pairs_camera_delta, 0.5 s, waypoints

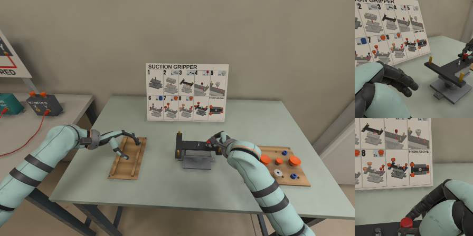R 124 95 639, -56 31 76, 52 -59 62, 4, tips 12 27 104, 13 51 106, 5 37 56. L -162 111 581, 70 68 22, -39 63 -67, 55, tips 12 -6 105, 18 -73 106, 3 -73 106. Base. Camera 627, 0 -73 -68

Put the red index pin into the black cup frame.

R: position x=+0 y=+8 z=+7 grip=-4 thumb thumb_x=+1 thumb_y=+5 thumb_z=-2 index index_x=+1 index_y=-6 index_z=-2 middle middle_x=+0 middle_y=+0 middle_z=+1 | L: position x=+0 y=+0 z=+0 thumb thumb_x=+0 thumb_y=+0 thumb_z=+0 index index_x=+0 index_y=+0 index_z=+0 middle middle_x=+0 middle_y=+0 middle_z=+0 | base forward=+0 left=+0 turn_left=+0.0
